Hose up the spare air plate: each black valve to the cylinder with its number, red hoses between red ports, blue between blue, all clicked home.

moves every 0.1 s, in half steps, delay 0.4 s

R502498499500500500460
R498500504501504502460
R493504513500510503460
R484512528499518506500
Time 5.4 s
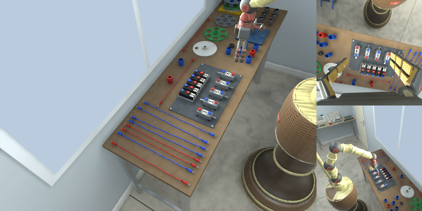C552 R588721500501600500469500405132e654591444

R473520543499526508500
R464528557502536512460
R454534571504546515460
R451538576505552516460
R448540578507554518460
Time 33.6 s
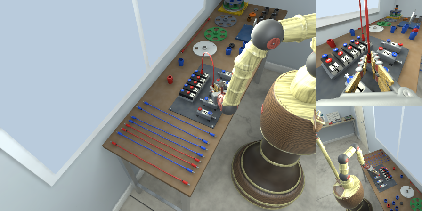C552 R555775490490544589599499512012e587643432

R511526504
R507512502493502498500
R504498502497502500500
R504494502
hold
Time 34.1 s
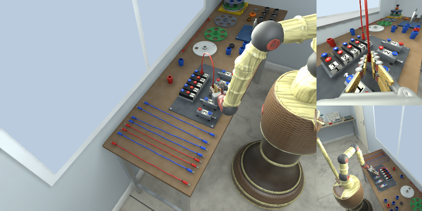C552 R555777490489544589599499513012e586644432

hold
R504498502501500502511
hold
R504500502
hold
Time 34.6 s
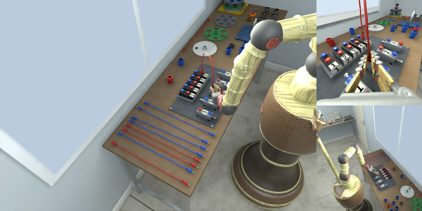C552 R555776490490545589599499512012e587643432

hold
R502496499
R502488490
R505480481
R508470468
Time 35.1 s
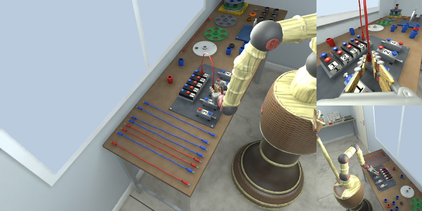C552 R555777490490545589599499512021e586644432

R506464457499502498500
R494456445493508498500
R479454442487518497500
R459466461480528498500
R440482487475536497500
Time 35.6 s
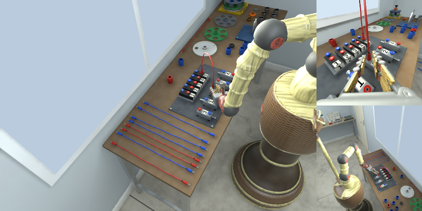C552 R556773485490545589599499512023e588641429

R430490505470542498500
R429490508470544501500
R429490508470544504500
R430490505469544507500
R427490508469546510500
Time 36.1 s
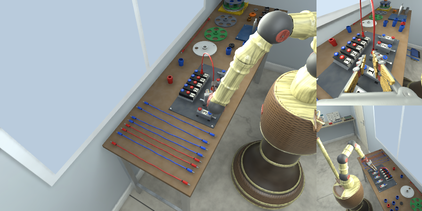C552 R546765475510558581599497490023e589632427

R425490509469548512500
R425490512470548514500
R426490514473548517500
R428492512472550520500
R430492513475550523500
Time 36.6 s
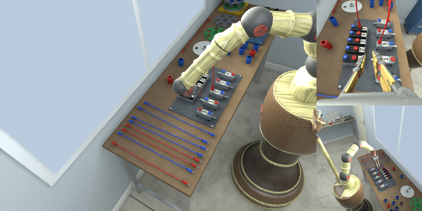C552 R526763477535578552587494451023e578634440

R430492513476550524500
R432492511480550526500
R435494512481550528500
R436496510483550529500
R436496510487550531500
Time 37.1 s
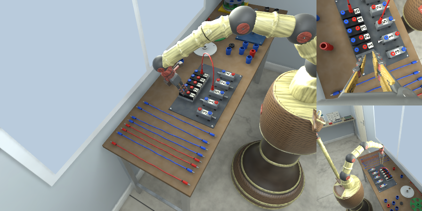C552 R505762481535593514558490419023e570640455

R439498511490552532500
R439498508492552532500
R439498508494552531500
R438500506495550532500
R441504507499550534500
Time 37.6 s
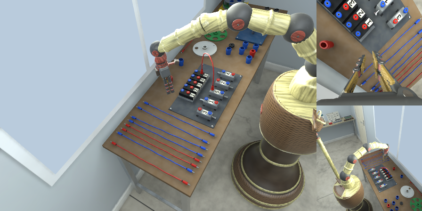C552 R487761483510599489520487403023e570643465

R443506505504552533500
R443506502505552532500
R443508500507552531500
R445510498511552530500
R452522498511544527500
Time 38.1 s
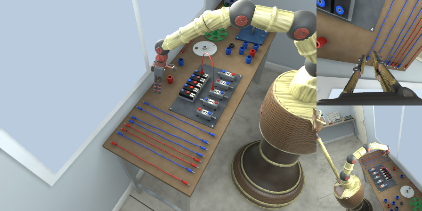C552 R469762486476596488479483404023e573641467

R461538496509536521500
R476546496506524513500
R490542498503510507500
R503532497503502503500
R506520498
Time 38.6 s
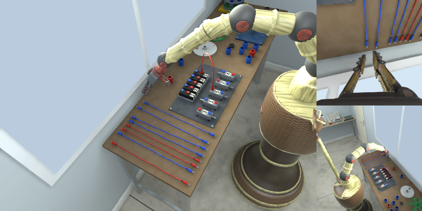C552 R454766486452587511444480420023e572642461

R506512498
hold
hold
hold
R504508499500498500500
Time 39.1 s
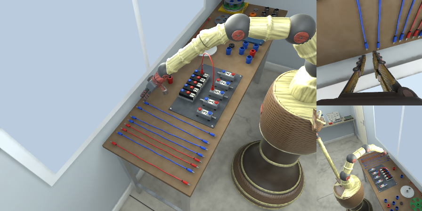C552 R451775486450585517439479424023e568650458

R506524498500494500500
R507542499500492500500
R506548498500492500500
R506546498500494500500
R504532499
R504518502
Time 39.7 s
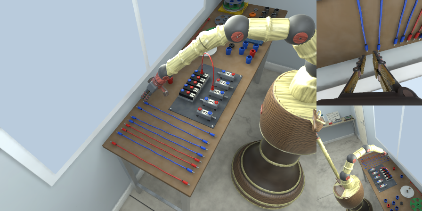C552 R452778485450585516440480422023e567653459

R506510501
R504506499
R503502500
hold
hold
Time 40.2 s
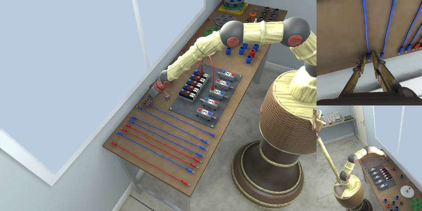C552 R452789485449585514444480420023e565659460

hold
R503502500498500501477
hold
hold
hold
hold
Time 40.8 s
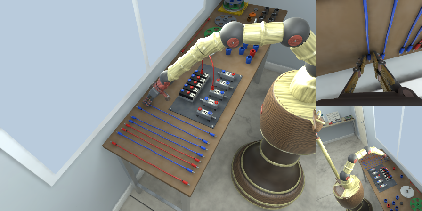C552 R452789485449585514444480420023e565660460

hold
hold
hold
hold
hold
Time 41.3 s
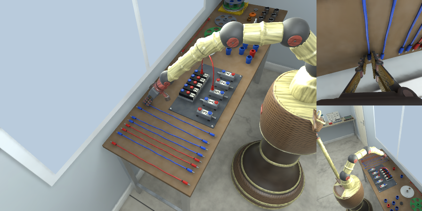C552 R452790485448585514444479420013e564660460

hold
hold
R507496502
R507488502
R504472502
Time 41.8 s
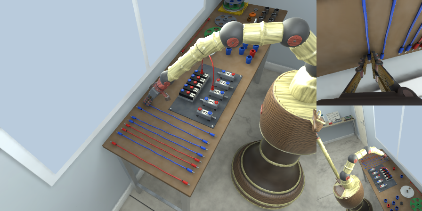C552 R452790485448584514444478420012e564659460

R503454500
R502432499499498498500
R499410498499496496500
R493388498498494494500
R491376495497492493500
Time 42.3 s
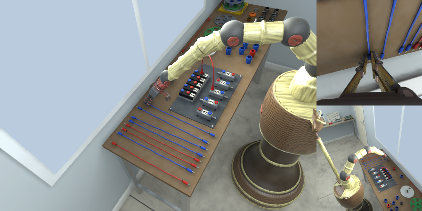C552 R452788485448585514444479420012e565658460

R487368493497492493500
R487366493495490491500
R487366493495490491500
R488366494495490491500
R491366495495490491500
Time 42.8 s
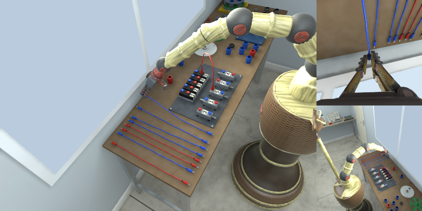C552 R451764484451586511447480418012e570643459

R492366496497488490500
R505372503495484484500
R528386516493476475500
R556430532492468471500
R581494545492466468500
